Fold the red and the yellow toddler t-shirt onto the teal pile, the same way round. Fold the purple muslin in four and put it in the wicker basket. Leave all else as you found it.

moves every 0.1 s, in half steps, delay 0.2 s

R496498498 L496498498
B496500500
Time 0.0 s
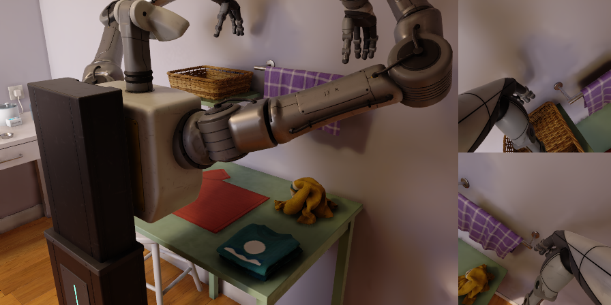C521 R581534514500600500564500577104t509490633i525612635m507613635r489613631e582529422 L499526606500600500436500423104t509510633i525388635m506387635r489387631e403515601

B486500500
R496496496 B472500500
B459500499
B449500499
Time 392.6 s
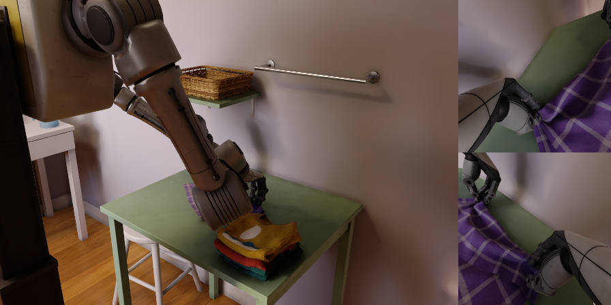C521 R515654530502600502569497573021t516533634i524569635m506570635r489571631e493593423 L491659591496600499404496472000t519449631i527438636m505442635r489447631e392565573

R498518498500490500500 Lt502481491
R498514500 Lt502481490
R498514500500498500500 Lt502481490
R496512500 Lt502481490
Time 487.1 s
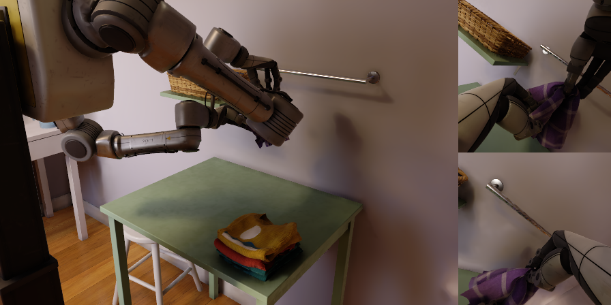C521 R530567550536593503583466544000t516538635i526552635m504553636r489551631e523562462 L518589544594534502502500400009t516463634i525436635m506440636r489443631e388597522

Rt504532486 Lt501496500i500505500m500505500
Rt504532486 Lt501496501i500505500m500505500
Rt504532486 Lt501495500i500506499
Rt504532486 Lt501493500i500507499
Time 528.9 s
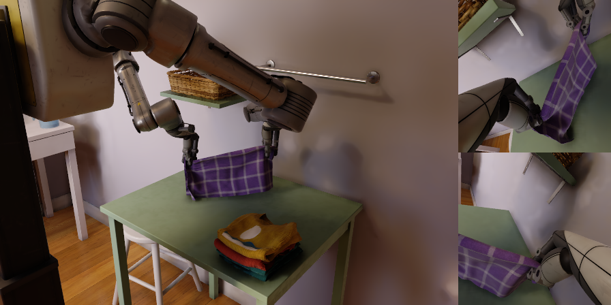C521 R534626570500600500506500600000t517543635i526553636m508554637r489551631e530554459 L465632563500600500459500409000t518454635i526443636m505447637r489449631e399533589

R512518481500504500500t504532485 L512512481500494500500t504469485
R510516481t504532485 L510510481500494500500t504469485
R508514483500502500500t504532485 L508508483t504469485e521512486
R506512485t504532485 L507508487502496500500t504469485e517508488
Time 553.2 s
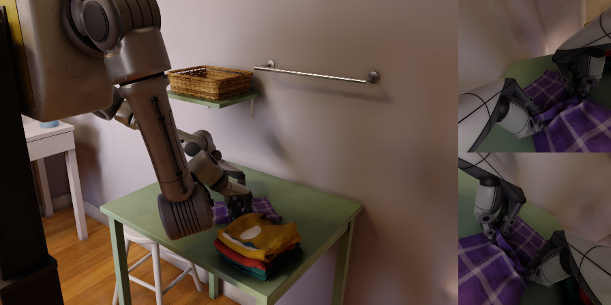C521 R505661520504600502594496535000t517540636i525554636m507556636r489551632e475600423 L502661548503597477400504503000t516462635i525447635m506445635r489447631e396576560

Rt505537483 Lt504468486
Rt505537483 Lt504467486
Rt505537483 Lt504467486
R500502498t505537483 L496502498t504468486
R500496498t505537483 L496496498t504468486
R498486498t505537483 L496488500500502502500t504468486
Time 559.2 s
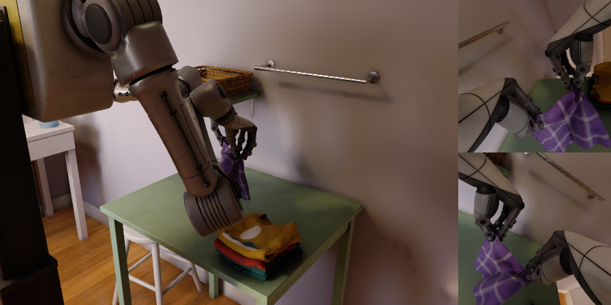C521 R506605520501599512580492559000t517541636i525554636m507557637r489551632e490595419 L496605547509599491401508490000t517462635i525448635m506446635r489449631e382567575

R507440511503478494500t505537483e544476515 L490440501505480493500t504468486
R506440513505480493500t505537484m498488494e540476516 L490440501507482493500t504468486
R506440513505480493500t505537484 L488442501505482493500t504468486
R506440515505482493500t505537483 L488440501505482493500t504468486e512492503
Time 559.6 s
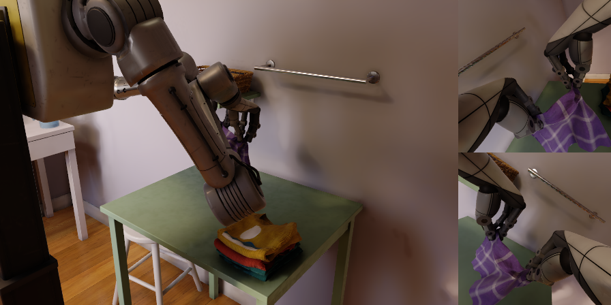C521 R508592523504599514569487571000t517541636i525554636m507557637r489551631e500590421 L494592548514599496404513476000t517462635i525448635m506446635r489449631e382567575

R506440517505482493500t505537483 L488442503505482493500t504468486e517490504
R504442518505482493500t505537483 L490442505505480493500t504468486e518490502
R504440516505482493500t505537484 L488442503505482493500t504468486
R502440514505482493500t505537484 L486440504505484493500t504468486
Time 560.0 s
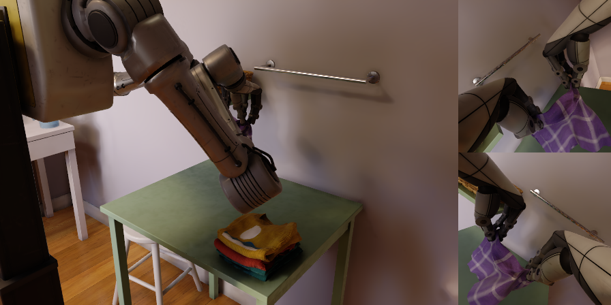C521 R510580527507598518558481580000t517541636i525554636m505557637r489551632e508585425 L492580549519598502409519464000t517461635i525448635m506446635r489449631e384566575

R500440514505484493500t505537484 L487440506506484495500t504468486
R498440514506488495500t505537483 L489440507506488495500t504468486
R496440515506492495500t505537483 L489442507506492495500t504468486
R494440515508494495500t505537483 L489442509508494495500t504468486
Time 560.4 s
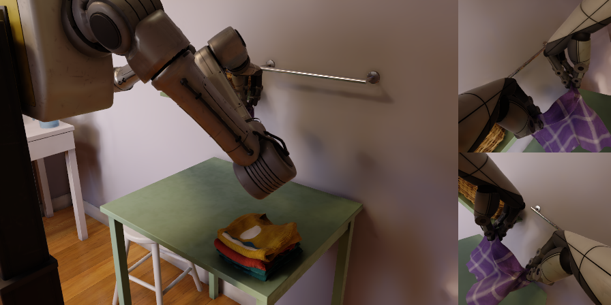C521 R511567530509597523546476585000t517541636i526554636m505557637r489551631e515579430 L490567550523597508415524454000t517461635i525448635m506446635r489449631e388564576

R492440517508494495500t505537484 L487440509508494495500t504468486e514470519
R490442517506494495500t505537484 L487440511506494495500t504468486
R488442517505494493500t505537483 L485442514506494495500t504468486
R486442518507494493500t505537483 L483444514508494495500t504468486
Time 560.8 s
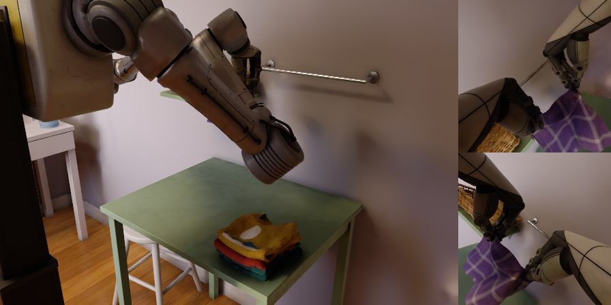C521 R510555534511595528541470586000t517541636i526554636m505557637r489551632e520574437 L489555553526595514418530451000t517461635i525448635m506446635r489449631e392560578

R482444520507494493500t505537483 L480444516507494493500t504468486
R474448521506496495500t505537484 L474448521506496495500t504468486
R466452524504498498500t505537484 L468454524504498498500t504468486
R463458528502498498500t505537483 L463458528t504468486
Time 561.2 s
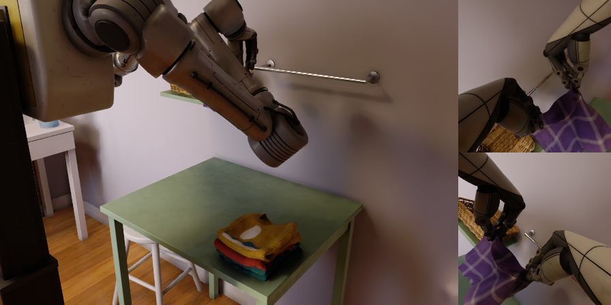C521 R508543538514594533536465586000t517541636i525554636m505557637r489551632e523568447 L485543557530593519421536449000t517461635i525448635m506446635r489449631e394554581

R461462532502500498500t505537483 L459462531502500498500t504468486e467478526
R457466533502500498500t505537483 L457466533t504468486
R455468533t505537484 L457470533502498500500t504468486
R453474533502500498500t505537484 L455474533502498500500t504468486
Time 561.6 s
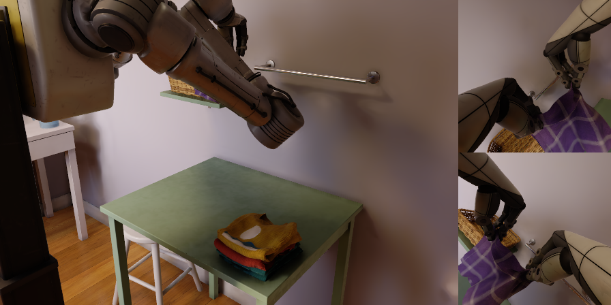C521 R501535544515593534535463586000t517541636i525554636m505557637r489551632e523563460 L479535562531593521422537449000t517461635i525448635m506446635r489449631e389550585

R453480533t505537483e484478552 L453480533502500498500t504468486
R454486535t505537483e483480546 L454486535t504468486
R452490538502500500500t505537483 L452492538502500500500t504468486
R452496538t505537484 L452496538t504468486e447522496
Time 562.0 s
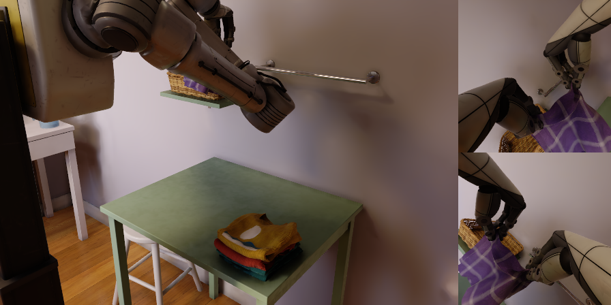C521 R491530553516592535535462585000t517541636i525554636m505557637r489551632e520558474 L469530571532592522423539450000t517461635i525448635m506446635r489449631e380547589

R454498537t505537484 L454496537t504468486e486568465
R454498537t505537483 L456498535t504468486e519596440
R456498535500498502500t505537483 L456500535498500502500t504468486e529588436
R456498535t505537483 L456500535t504468486e519562450
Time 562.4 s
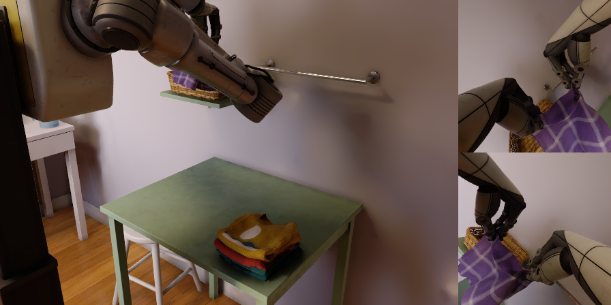C521 R481529562517592535535461585000t517541636i525554636m505557637r489551632e514555484 L459529580532592522423539450000t517461635i525448635m506446635r489449631e370553588

R454498535t505537484 L456500537500498502500t504468486e501538470
R454498537500500500500t505537484e490468535 L454498539t504468486e479518488
R456500539498500500500t505537483e499458530 L456500539500498502500t504468486e449498508
R466500536498500502500t505537483e503460524 L466502536t504468486e432484518
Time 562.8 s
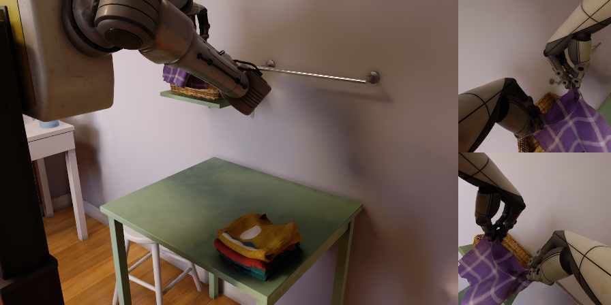C521 R471529570515592535535462586000t517541636i526554636m505557637r489551632e508552493 L449529588531593521422538449000t517461635i525448635m506446635r489449631e373567577

R473504531t505537483e504466518 L473502531500500502500t504468486e443488512
R487506524500500502500t505537484e505478510 L485504524498500502500t504468486
R498506514t505537484 L496504517t504468486
R503502506t505537483 L503502506t504468486
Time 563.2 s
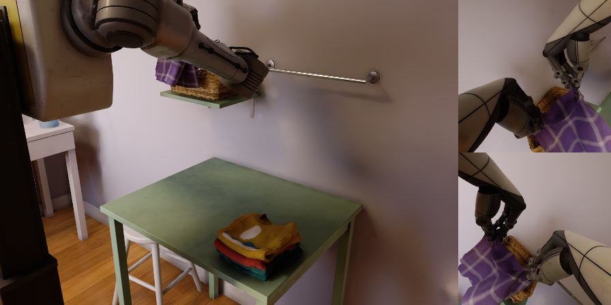C521 R464530579515593533535463586000t517541636i525554636m505557637r489551632e507543498 L442530597530593521422537449000t517461635i525448635m506446635r489449631e361566579

Rt505537483 Lt504468486
Rt505537483 L500498496t504468486
Rt505537484 Lt504468486
Rt505537484 Lt504468486
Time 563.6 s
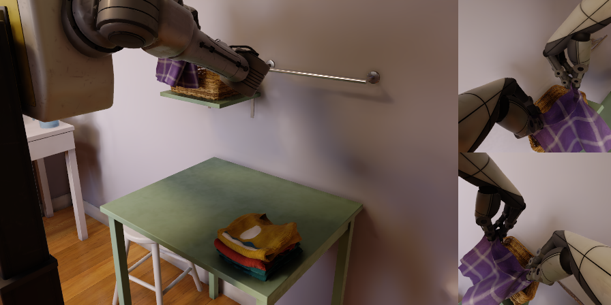C521 R464531580515593533536464586000t517541636i525554636m505557637r489551632e507542499 L442531598530593520422536449000t517461635i525448635m506446635r489449631e360566579

Rt505537483 Lt504468486
R503498494t505537483 L504498496t504468486
Rt505537483 L503496494t504468486
R503498494t505537484 Lt504468486
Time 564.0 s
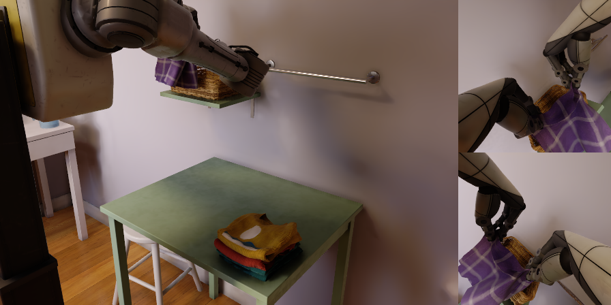C521 R464531580515593533535463586000t517541636i525554636m505557637r489551632e507542499 L442531599530593520422536449000t517461635i525448635m506446635r489449631e360566579

Rt505537484 Lt504468486
Rt505537483 Lt504468486
Rt505537483 Lt504468486
Rt505537483 Lt504468486
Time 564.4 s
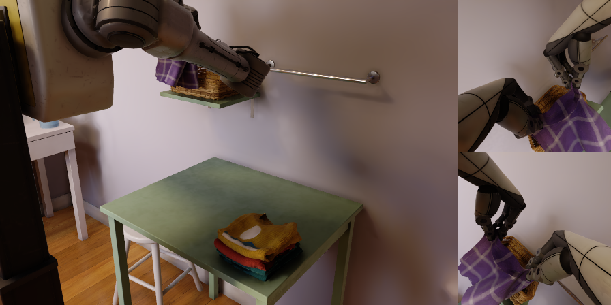C521 R464531580515593533536463586000t517541636i526554636m505557637r489551632e508543499 L442531598530593520422536449000t517461635i525448635m506446635r489449631e360566579

R500498496t505537484 Lt504468486
Rt505537484 Lt504468486
Rt505537483 Lt504468486
Rt505537483 Lt504468486
